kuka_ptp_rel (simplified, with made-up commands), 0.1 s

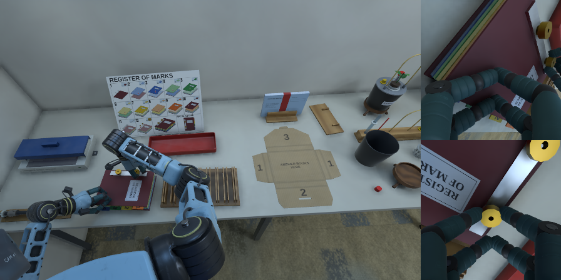R joints 45 18 -46 77 39 -103 34, 529 -152 69, 0 -8 -100, 100 4 0, 15, tips 18 -15 130, 19 16 131, -19 6 127, -19 -4 127. L joints 15 13 -27 96 -132 72 -45, 481 7 53, 21 -64 -74, 22 -70 68, 0, tips 19 8 129, 19 0 122, -19 -2 122, -19 6 129. Torso joints 737. Base. Camera -27 -234 909, 53 -24 -81, -46 -89 -3

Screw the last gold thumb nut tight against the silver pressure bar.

R: PTP_REL {A1 -1.44, A2 -1.40, A3 2.72, A4 0.27, A5 -1.94, A6 -1.54, A7 11.48}
R: GRIP(0.5)
R: SET_ring({ring_x 0.0, ring_y 0.0, ring_z 1.0})
L: PTP_REL {A1 0.01, A2 -0.01, A3 -0.01, A4 0.06, A5 -0.02, A6 0.04, A7 0.06}
L: SET_thumb({thumb_x 0.0, thumb_y 6.4, thumb_z 3.1})
L: SET_index({index_x 0.0, index_y -9.1, index_z 4.1})
L: SET_middle({middle_x 0.0, middle_y -8.1, middle_z 4.9})
L: SET_ring({ring_x 0.0, ring_y 9.3, ring_z 5.0})
